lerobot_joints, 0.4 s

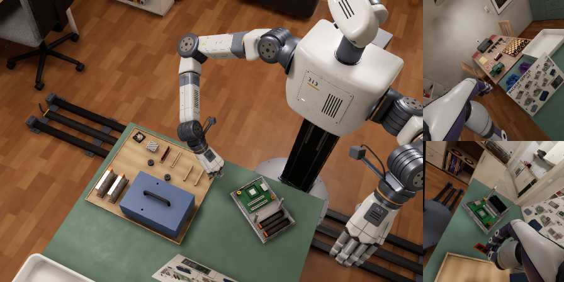R joints 19 62 -49 109 91 -52 -64, 374 -222 92, 0 4 -100, 5 100 4, 0, tips 15 39 124, 23 54 126, 7 54 125, -10 41 62, -21 40 56. L joints 109 54 -66 104 82 -101 47, 522 259 603, 0 0 -100, -100 0 0, 96, tips 15 12 123, 21 -106 124, 4 -106 125, -13 -107 122, -28 -104 102. Torso joints 783. Base. Camera 954 171 1487, -42 -30 -86, -62 79 3
{"right_j1.pos": 18.8, "right_j2.pos": 62.2, "right_j3.pos": -49.0, "right_j4.pos": 108.8, "right_j5.pos": 91.5, "right_j6.pos": -52.3, "right_j7.pos": -64.1, "right_grip.pos": 0, "right_thumb_x.pos": 14.8, "right_thumb_y.pos": 38.9, "right_thumb_z.pos": 124.0, "right_index_x.pos": 23.3, "right_index_y.pos": 53.7, "right_index_z.pos": 125.7, "right_middle_x.pos": 6.6, "right_middle_y.pos": 54.2, "right_middle_z.pos": 125.2, "right_ring_x.pos": -10.0, "right_ring_y.pos": 41.2, "right_ring_z.pos": 61.7, "right_little_x.pos": -21.2, "right_little_y.pos": 39.8, "right_little_z.pos": 55.8, "left_j1.pos": 108.8, "left_j2.pos": 54.0, "left_j3.pos": -65.8, "left_j4.pos": 103.7, "left_j5.pos": 81.8, "left_j6.pos": -101.5, "left_j7.pos": 46.7, "left_grip.pos": 100, "left_thumb_x.pos": 15.1, "left_thumb_y.pos": 12.0, "left_thumb_z.pos": 123.1, "left_index_x.pos": 21.1, "left_index_y.pos": -105.7, "left_index_z.pos": 124.2, "left_middle_x.pos": 4.0, "left_middle_y.pos": -106.2, "left_middle_z.pos": 125.3, "left_ring_x.pos": -12.5, "left_ring_y.pos": -106.9, "left_ring_z.pos": 121.5, "left_little_x.pos": -28.1, "left_little_y.pos": -104.4, "left_little_z.pos": 102.2, "t1.pos": 783.3, "forward.pos": 0.0, "left.pos": 0.0, "turn_left.pos": 0.0}

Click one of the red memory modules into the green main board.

{"right_j1.pos": 18.1, "right_j2.pos": 50.3, "right_j3.pos": -53.8, "right_j4.pos": 117.4, "right_j5.pos": 62.3, "right_j6.pos": -49.2, "right_j7.pos": -29.8, "right_grip.pos": 0, "right_thumb_x.pos": 15.6, "right_thumb_y.pos": 45.9, "right_thumb_z.pos": 121.8, "right_index_x.pos": 22.5, "right_index_y.pos": 49.9, "right_index_z.pos": 124.4, "right_middle_x.pos": 5.7, "right_middle_y.pos": 50.8, "right_middle_z.pos": 123.8, "right_ring_x.pos": -10.2, "right_ring_y.pos": 41.3, "right_ring_z.pos": 61.7, "right_little_x.pos": -20.8, "right_little_y.pos": 39.7, "right_little_z.pos": 55.9, "left_j1.pos": 108.8, "left_j2.pos": 54.0, "left_j3.pos": -65.8, "left_j4.pos": 103.8, "left_j5.pos": 81.8, "left_j6.pos": -101.5, "left_j7.pos": 46.7, "left_grip.pos": 100, "left_thumb_x.pos": 15.1, "left_thumb_y.pos": 12.0, "left_thumb_z.pos": 123.1, "left_index_x.pos": 21.1, "left_index_y.pos": -105.7, "left_index_z.pos": 124.2, "left_middle_x.pos": 4.0, "left_middle_y.pos": -106.2, "left_middle_z.pos": 125.3, "left_ring_x.pos": -12.5, "left_ring_y.pos": -106.9, "left_ring_z.pos": 121.6, "left_little_x.pos": -28.1, "left_little_y.pos": -104.4, "left_little_z.pos": 102.2, "t1.pos": 783.3, "forward.pos": -0.1, "left.pos": 0.1, "turn_left.pos": 0.0}
